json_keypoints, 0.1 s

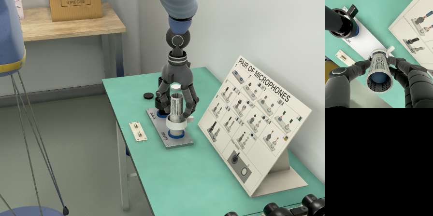R 623 -322 910, -1 1 -100, 59 -81 -1, 43, tips 0 -34 177, 15 32 178, -15 32 178. Base. Camera 138 -1417 1576, 32 82 -48, 93 -37 0
{"arm": {"points": [623.7, -322.4, 1030.1, 604.5, -295.9, 910.3, 641.7, -347.2, 909.8], "thumb": [0.0, -33.7, 177.0], "index": [15.2, 31.9, 178.3], "middle": [-15.2, 32.3, 178.2]}, "base": [0.0, 0.0, 0.000]}

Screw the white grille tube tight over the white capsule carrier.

{"arm": {"points": [624.1, -321.5, 1027.6, 611.7, -290.3, 907.8, 635.1, -351.6, 907.4], "thumb": [0.0, -34.1, 177.0], "index": [15.2, 33.9, 178.3], "middle": [-15.2, 32.5, 178.2]}}
